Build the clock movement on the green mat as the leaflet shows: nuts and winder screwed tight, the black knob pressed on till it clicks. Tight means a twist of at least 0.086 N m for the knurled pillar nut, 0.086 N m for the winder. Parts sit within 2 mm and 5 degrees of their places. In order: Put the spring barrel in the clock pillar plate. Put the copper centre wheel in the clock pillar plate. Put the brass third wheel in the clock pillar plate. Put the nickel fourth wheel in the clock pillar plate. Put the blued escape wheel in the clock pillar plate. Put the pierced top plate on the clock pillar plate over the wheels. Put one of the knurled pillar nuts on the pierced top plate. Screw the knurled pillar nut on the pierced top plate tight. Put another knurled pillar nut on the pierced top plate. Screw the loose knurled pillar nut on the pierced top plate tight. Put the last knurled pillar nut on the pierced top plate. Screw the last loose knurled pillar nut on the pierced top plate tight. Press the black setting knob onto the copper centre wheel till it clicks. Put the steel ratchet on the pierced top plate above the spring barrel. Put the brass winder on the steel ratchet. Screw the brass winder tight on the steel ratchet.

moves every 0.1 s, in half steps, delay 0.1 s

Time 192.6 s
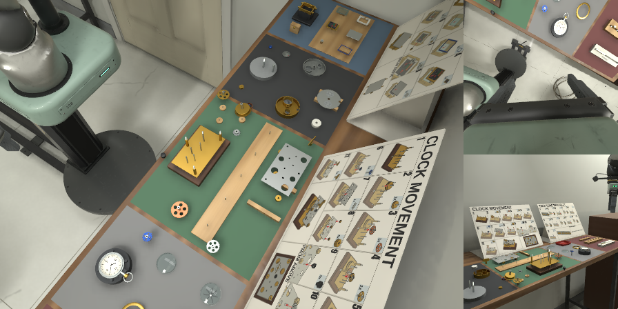C562 R407620302501600499499499400110e378536385

hold
B505500500
B518500500
B534500500
B544500501
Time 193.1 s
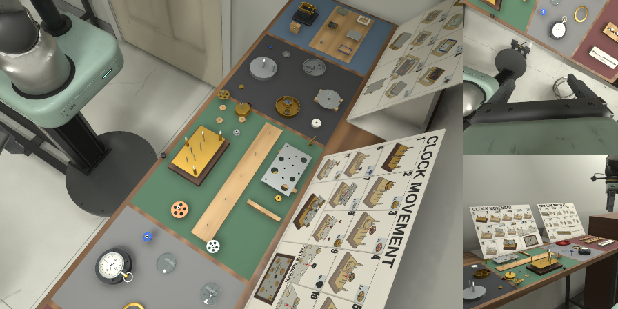C562 R411619300501600499499499400110e381536383

B544500501
B535500500
B520500500
hold
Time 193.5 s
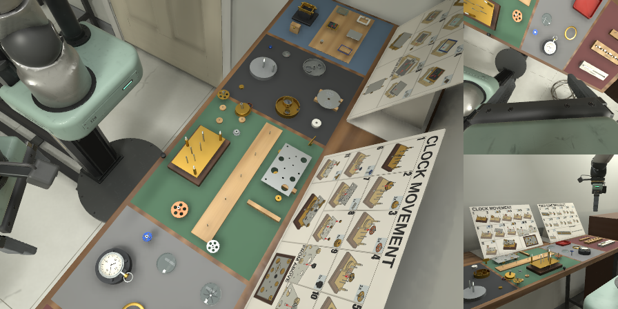C562 R427620290501600499499499400110e396536374

hold
hold
hold
hold
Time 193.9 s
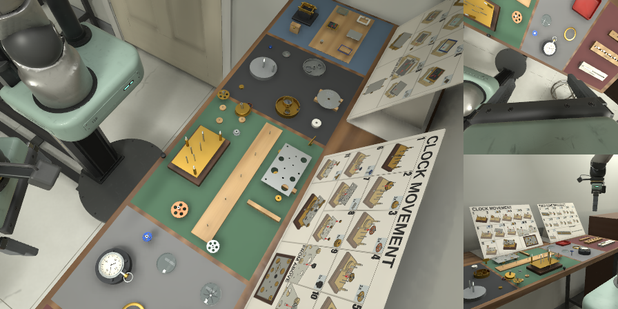C562 R426620290501600499499499400110e397536373

hold
R503500503498490499500
R506500508498478501500
R511502513496466501500
R516502517494454500500
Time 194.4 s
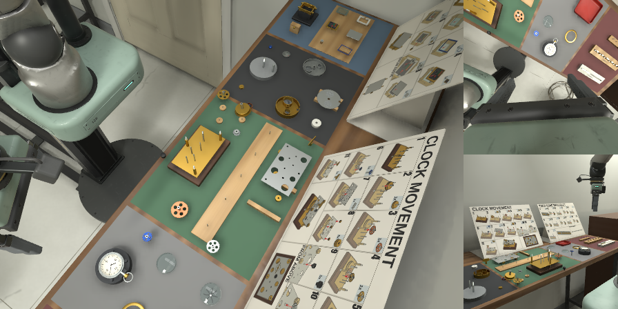C562 R427620291501600498510498401110e397536375

R520502524489438501500
R525502530487424501500
R530504535487412503500
R532504536487404503500
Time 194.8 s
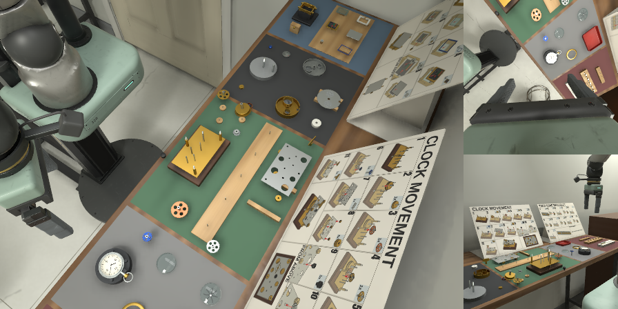C562 R432620296503600492551492414110e395535380

R533504538485398502500
R533504538485396502500
R535504539485398502500
R535504539484398504500
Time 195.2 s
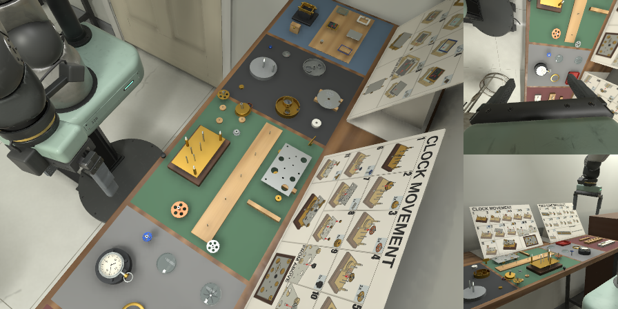C562 R440621306511598484598486485110e390534389

R533504540480398511500
R533504540475400516500
R535504539471402517500
R533504538471402517500
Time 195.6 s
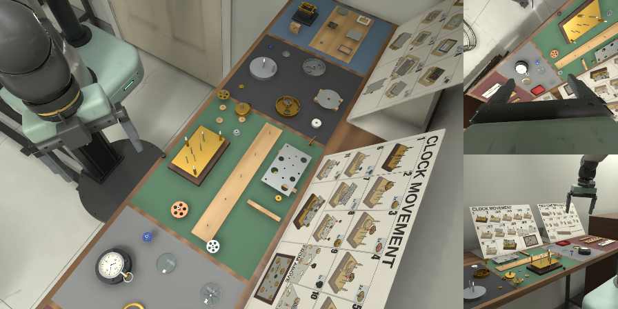C562 R446622313516597480586497552110e386534393

R533502538470402519500
R533502538468402518500
R535504539470402519500
R535504539470404519500
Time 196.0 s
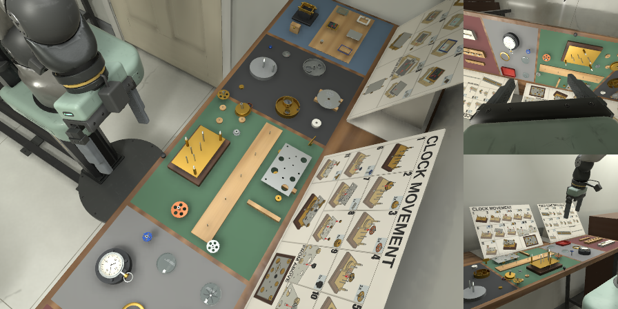C562 R454623322522593471526523594110e381535398

R533504538468404518500
R533504540467404522500
R533504538463408527500
R535506539458410532500
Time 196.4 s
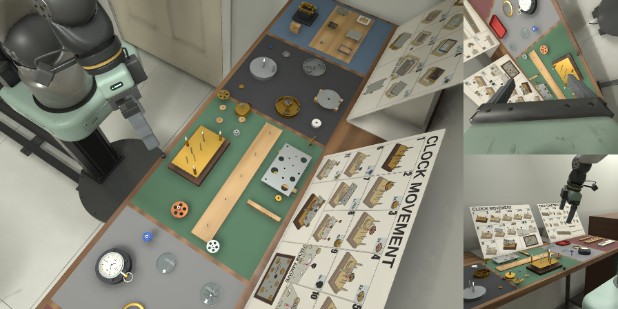C562 R461624331530590468453544577110e376536398

R533504538454412531500
R533504538454414531500
R533504538456414532500
R533504538458416532500
